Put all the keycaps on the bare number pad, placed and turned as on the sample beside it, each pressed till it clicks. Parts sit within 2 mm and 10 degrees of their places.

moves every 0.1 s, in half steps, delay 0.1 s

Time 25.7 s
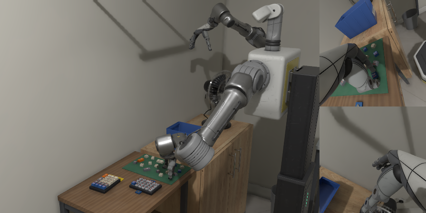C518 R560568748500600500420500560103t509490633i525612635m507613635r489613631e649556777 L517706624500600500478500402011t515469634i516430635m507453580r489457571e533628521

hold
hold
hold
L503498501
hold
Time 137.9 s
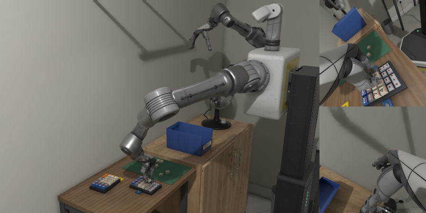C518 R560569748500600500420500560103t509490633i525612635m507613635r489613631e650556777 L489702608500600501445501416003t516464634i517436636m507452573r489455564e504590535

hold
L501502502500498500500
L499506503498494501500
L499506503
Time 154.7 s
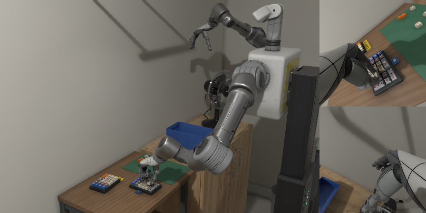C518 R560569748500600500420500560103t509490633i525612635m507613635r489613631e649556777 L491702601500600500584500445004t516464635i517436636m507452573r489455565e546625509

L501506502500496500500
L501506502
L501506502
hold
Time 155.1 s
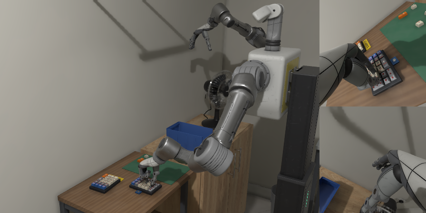C518 R560569748500600500420500560103t509490633i525612635m507613635r489613631e649556777 L490703601500600500585500447004t516464635i517436636m507452573r489455565e547627510

L502502499t501495499i501504499
Lt500498500i500501500
L503500498t500500499i500499500
Lt500500499
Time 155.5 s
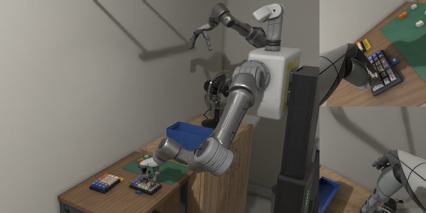C518 R560569748500600500420500560103t509490633i525612635m507613635r489613631e649556777 L490703601500600500585500447005t516466635i517437636m507452573r489455565e547627510

Li500498500
Lt500501500
Lt499503500i499496500
Lt499505500i499492500m500500502r500501502
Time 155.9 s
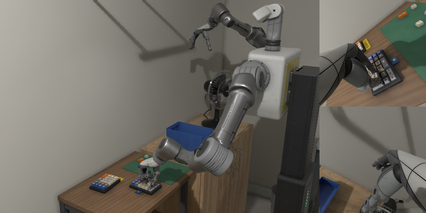C518 R560569748500600500420500560103t509490633i525612635m507613635r489613631e649556777 L491703601500600500585500447006t516467634i517436635m507452573r489455565e547627510

Lt500503500i499492500m500501504r500501504
L500492500t500501500i499492500m500502504r500501505
L502482499499500498500t500499500i499494500m500501504r500500504
L511484491494500490500i499499500
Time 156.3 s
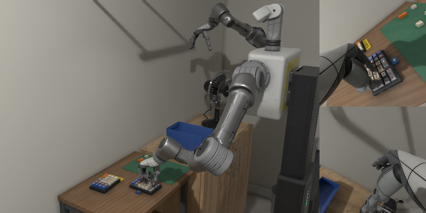C518 R560569748500600500420500560103t509490633i525612635m507613635r489613631e649556777 L491702601500600500585500447013t515470634i516428635m507454577r489457569e547627510

L522490482489500483500t500499500i500502500m500499502
L520500483492500486500i500503500m500499502r500500501
L511506491i500503500e487488501
L504510495499500498500e493498504
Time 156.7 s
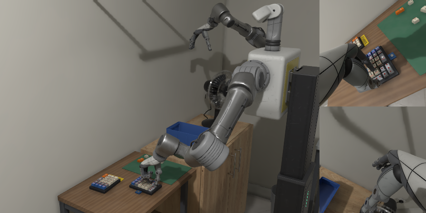C518 R560569748500600500420500560103t509490633i525612635m507613635r489613631e649556777 L494701598509599495584490447012t515469634i516428635m507453579r489456571e543622509

L502512499
L502508499
hold
hold
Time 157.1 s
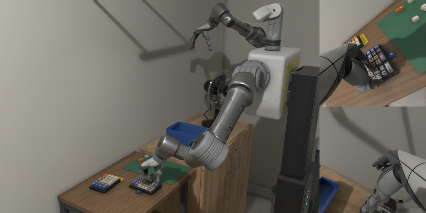C518 R560569748500600500420500560103t509490633i525612635m507613635r489613631e649556777 L494703598509599495584490447011t515469634i516430635m507453580r489456571e543622509

hold
L503494498i500499501
L504482502
L499476522500502500500
L498478546501504502500
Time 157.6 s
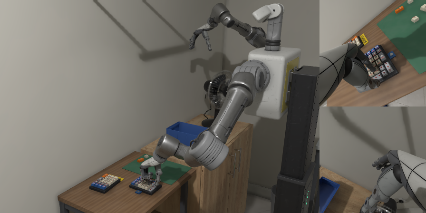C518 R560569748500600500420500560103t509490633i525612635m507613635r489613631e649556777 L494701598509599494584489447012t515469634i516429636m507453580r489456571e542621509

L496488580501506502500
L495494609502508503500
L493496622502508503500
L491498623502508503500
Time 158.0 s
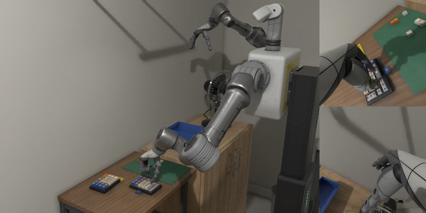C518 R560568748500600500420500560103t509490633i525612635m507613635r489613631e649556777 L493699614507600495582491444012t515469634i516429636m507453580r489456571e536629519

L493498622503508505500e459550601
L492496620503508505500
L492496620505508504500
L494496619505508504500
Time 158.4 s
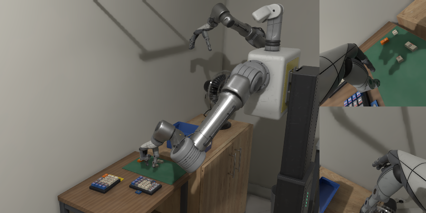C518 R560569748500600500420500560103t509490633i525612635m507613635r489613631e649556777 L490699641504600496579494439012t515469634i516429636m507453580r489456571e528640541

L494498619503508505500
L492500620503508505500
L493510615504508502500e483510607
L493520603504508502500e490506598
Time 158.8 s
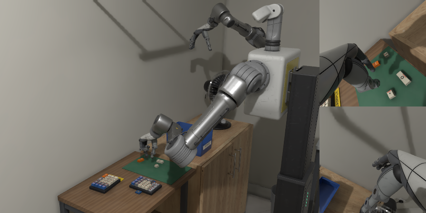C518 R560569748500600500420500560103t509490633i525612635m507613635r489613631e649556777 L488699668502600498575497434012t515469634i516429636m507453580r489456571e523646565

L494528574504506502500e502508572
L498530543504502502500e509510546
L501518516504500502500
L500506500
